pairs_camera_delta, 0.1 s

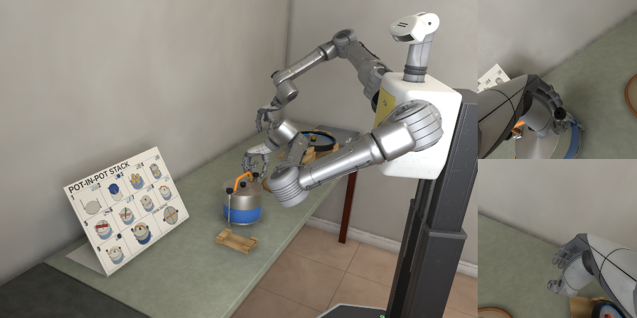R 123 -141 1911, -4 92 39, -68 -31 66, 34, tips 14 25 134, 25 76 136, 7 75 136, -11 44 71. L 68 57 1605, -4 92 39, 92 19 -35, 33, tips 14 -26 134, 25 -75 136, 7 -75 135, -11 -43 70. Base. Camera 822, 4 -92 -39

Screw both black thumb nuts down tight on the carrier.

R: position x=+0 y=+1 z=-1 grip=+1 thumb thumb_x=+0 thumb_y=+0 thumb_z=+0 index index_x=+0 index_y=+0 index_z=+0 middle middle_x=+0 middle_y=+0 middle_z=+0 ring ring_x=+0 ring_y=+0 ring_z=+0 | L: position x=+0 y=+0 z=+0 grip=-1 thumb thumb_x=+0 thumb_y=+0 thumb_z=+0 index index_x=+0 index_y=+0 index_z=+0 middle middle_x=+0 middle_y=+0 middle_z=+0 ring ring_x=+0 ring_y=+0 ring_z=+1 | base forward=+0 left=+0 turn_left=+0.0
